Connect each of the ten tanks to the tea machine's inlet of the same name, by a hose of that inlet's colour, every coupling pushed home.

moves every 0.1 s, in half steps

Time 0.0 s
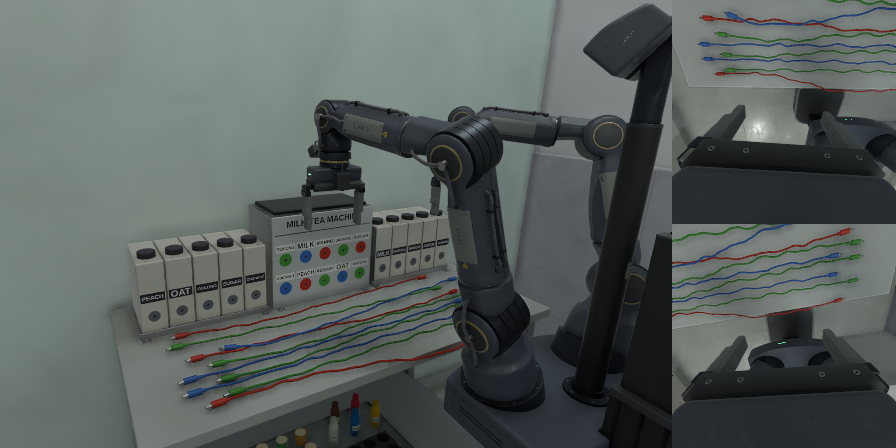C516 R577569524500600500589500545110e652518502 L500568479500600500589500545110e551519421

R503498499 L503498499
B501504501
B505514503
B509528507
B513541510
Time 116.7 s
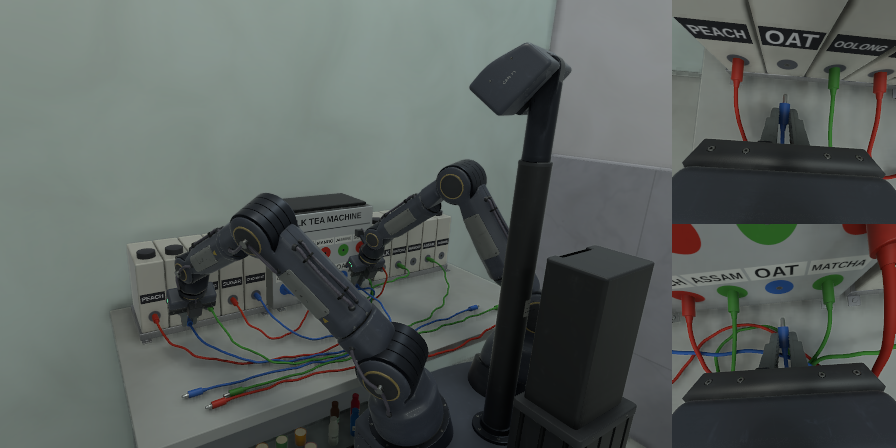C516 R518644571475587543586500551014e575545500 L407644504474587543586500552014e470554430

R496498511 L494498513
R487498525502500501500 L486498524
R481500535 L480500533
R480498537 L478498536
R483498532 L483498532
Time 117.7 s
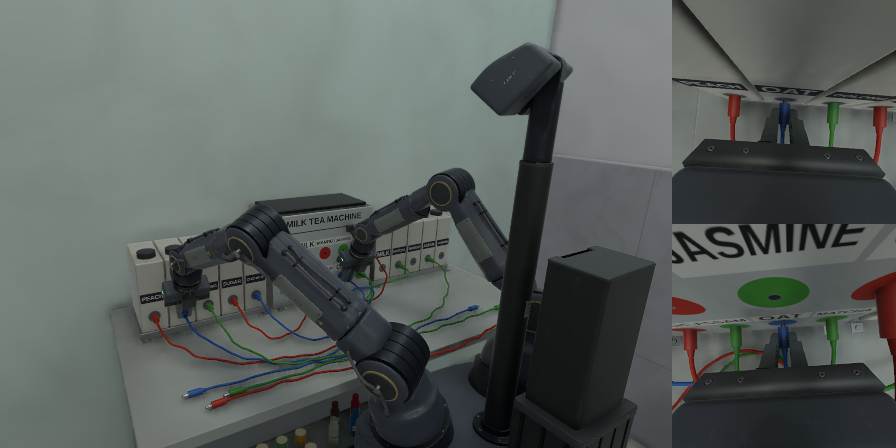C516 R511644583474587542585500552014e571551509 L400644515475587542586500551014e465562439

R483498532 L480496533507498504500
R479496539508500507500 L477494538508498507500
R482494534 L480494533
R483494532 L481492531
R490494520507500504500 L489494519506500506500
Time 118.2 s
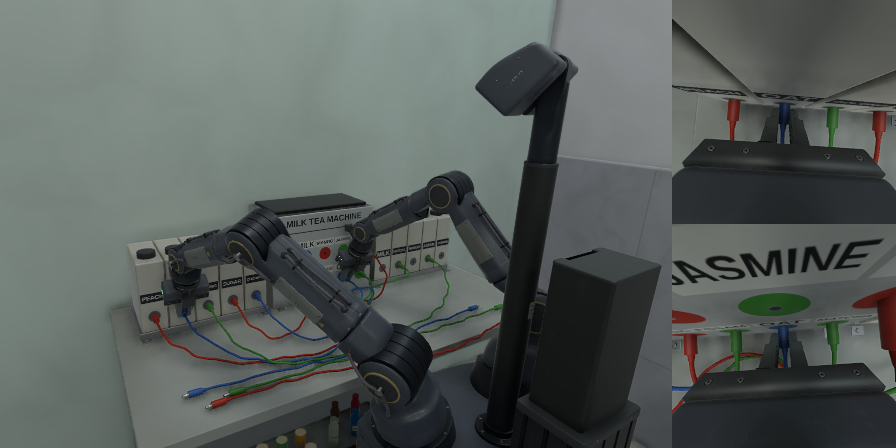C516 R510644584475587542585500552014e569553510 L399644516475587542586499552014e464564442

R497496510505500503500 L495494509504500505500
R502498501503500502500 L500496500
R507498497 L505496496502500504500
R507498497
L504496498
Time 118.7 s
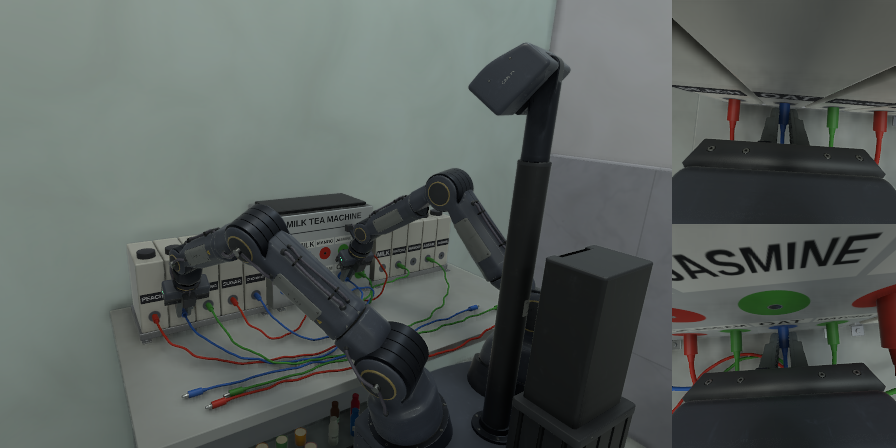C516 R510644584474586543585500552014e570551509 L399644516474587542586500552014e465562440

R507498497500500500500
hold
hold
R507498497500500500510 L504496498500500500510
hold
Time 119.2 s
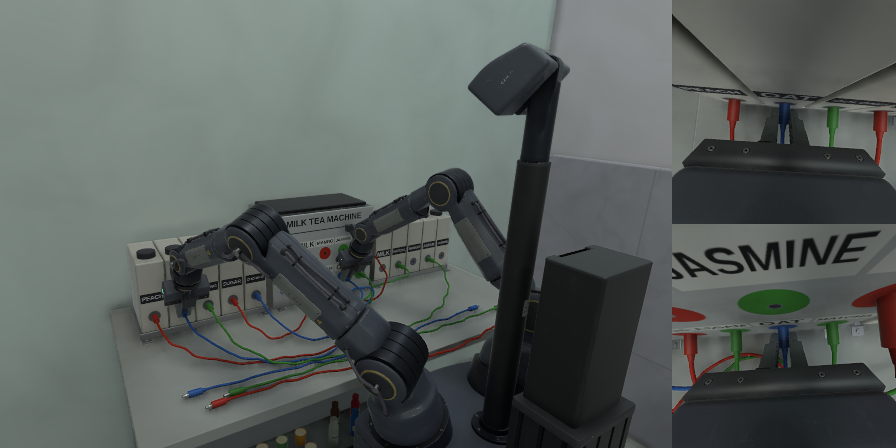C516 R510644584473586543585500552014e571551509 L399644516474587543586500552014e465561440

hold
hold
hold
hold
R502492497 L504494498
